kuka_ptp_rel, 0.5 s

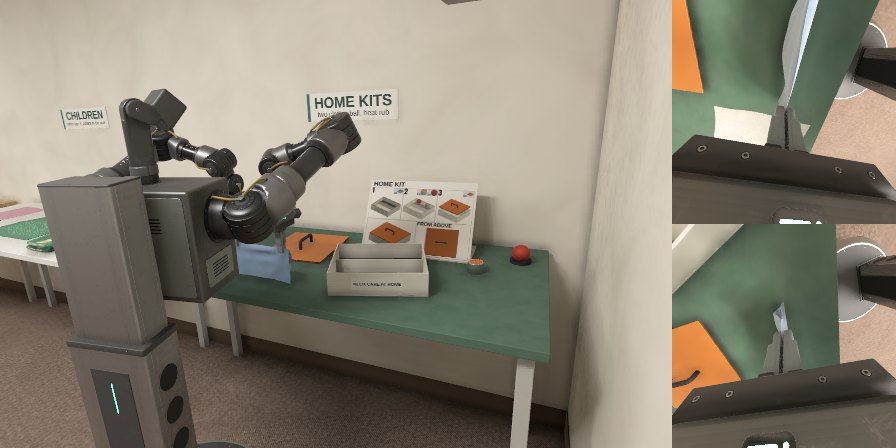R joints 119 27 -112 133 -66 14 115, 396 -184 130, 0 0 -100, -98 20 0, 2. L joints 114 0 -106 107 -68 19 -84, 433 2 131, 0 0 -100, -98 19 0, 2. Torso joints 649. Base. Camera -800 -735 594, 92 28 -29, 27 -96 -5

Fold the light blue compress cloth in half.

R: PTP_REL {A1 -9.08, A2 -0.33, A3 -4.81, A4 -15.21, A5 0.53, A6 -5.60, A7 -15.12}
R: GRIP(0.0)
L: PTP_REL {A1 -7.06, A2 -4.61, A3 -7.97, A4 -17.46, A5 3.01, A6 -1.38, A7 -12.78}
L: GRIP(0.0)
